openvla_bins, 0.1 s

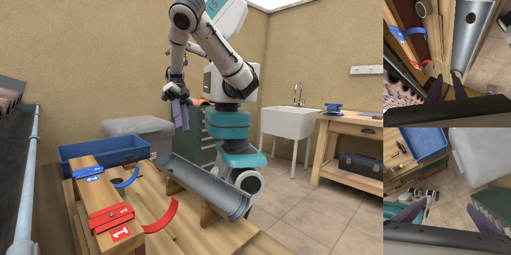R -73 -289 1251, -1 97 24, -9 -24 97, 128. L -32 -2 666, 14 85 -50, 60 33 73, 28. Base. Camera 438, 1 -97 -24

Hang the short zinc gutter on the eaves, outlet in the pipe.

128 128 128 128 128 128 255 134 148 135 126 133 125 59 128 128 128
